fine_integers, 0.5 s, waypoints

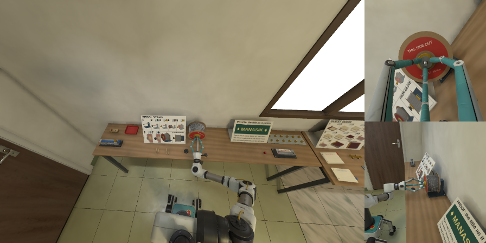R 649 -52 896, 100 6 1, 1 0 -100, 27, tips 0 -18 199, 18 10 199, -17 10 200. Base. Camera 67 4 1905, 60 9 -79, 14 -99 0
64861,-5216,89641,-12330,11572,-11690,2653,0,-1799,19882,1818,1034,19919,-1733,1019,19962,0,0,0

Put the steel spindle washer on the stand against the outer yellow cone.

65522,-5149,89689,-12334,11579,-11681,1206,0,-1290,19728,1065,595,19669,-837,477,19657,1,4,0
